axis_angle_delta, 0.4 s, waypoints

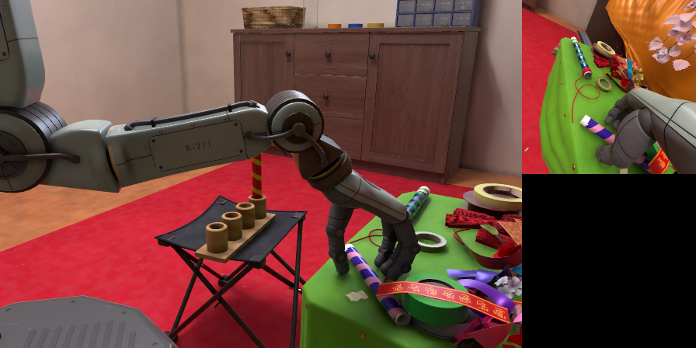R 548 -15 429, 0 0 -100, 100 -1 0, 46, tips 19 24 149, 27 88 150, 5 88 150, -16 89 146. Camera 285 -566 765, 17 93 -31, 98 -18 0

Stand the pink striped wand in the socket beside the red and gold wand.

position: 0.0 0.0 -0.3; rotation: -0.07 -0.08 0.99 0.7; gripper: 3.2; thumb: 0.0 0.6 0.0; index: 0.0 -0.8 0.0; middle: 0.0 -0.9 0.0; ring: 0.0 -0.9 0.0
